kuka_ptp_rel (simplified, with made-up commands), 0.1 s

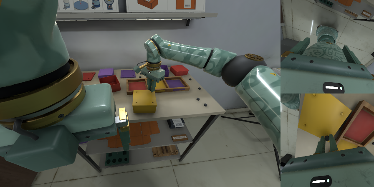R joints 108 28 -90 76 -124 115 -110, 601 -170 89, 0 0 -100, 87 50 0, 15. L joints 148 23 -89 127 164 -97 130, 281 51 227, 0 0 -100, 0 -100 0, 110. Torso joints 233. Base. Head -13 40. Camera 196 -19 415, 74 -17 -65, -22 -98 0

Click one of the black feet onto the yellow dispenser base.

R: PTP_REL {A1 -0.46, A2 -0.07, A3 0.09, A4 -0.19, A5 -0.20, A6 -0.32, A7 1.01}
R: GRIP(6.8)
